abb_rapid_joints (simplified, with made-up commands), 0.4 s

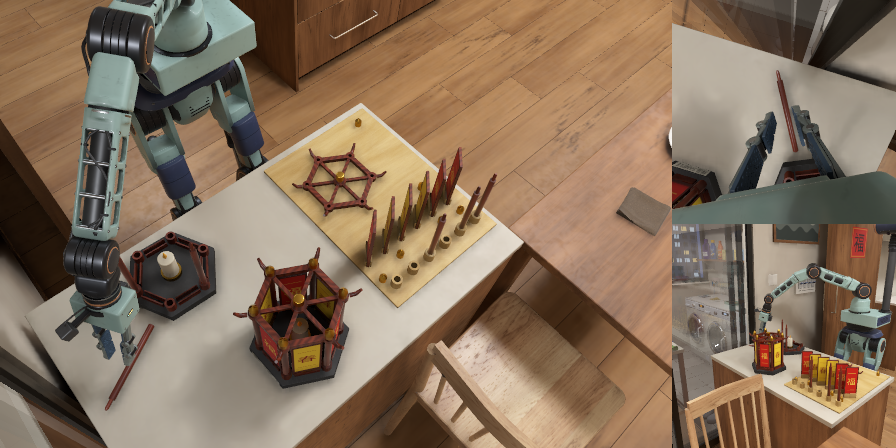R joints 39 64 -10 65 8 38 10, 516 -504 98, 12 -21 -97, -85 -53 1, 31. Torso joints 436. Base. Camera 1042 -461 1190, -37 37 -85, 66 75 4
MoveAbsJ [39.0,64.0,-10.4,65.0,8.3,37.8,9.7], v10, fine, tool0;
g_MoveTo 30.7;
Set_torso [436.3];
Set_base [0.0,0.0,0.0];

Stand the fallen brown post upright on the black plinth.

MoveAbsJ [39.5,70.1,-10.5,60.5,9.0,35.5,11.1], v150, fine, tool0;
Set_base [-0.1,0.2,0.0];
